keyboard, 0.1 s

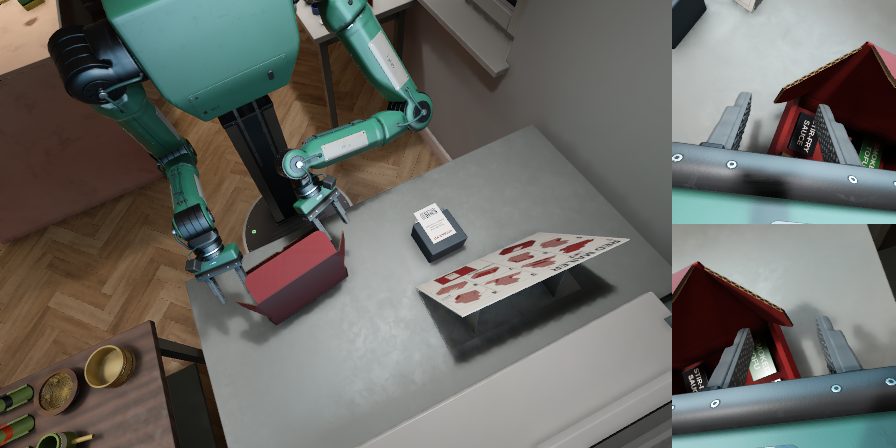R -341 848 238, 27 76 -59, -94 7 -34, 60. L -86 845 406, 43 76 -48, -68 -8 -73, 60. Base. Camera 1049, -9 89 44, 99 10 0

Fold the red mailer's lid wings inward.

R> a4 r13 s5 i5 e4 l3 L> d7 r12 w1 q4 j6
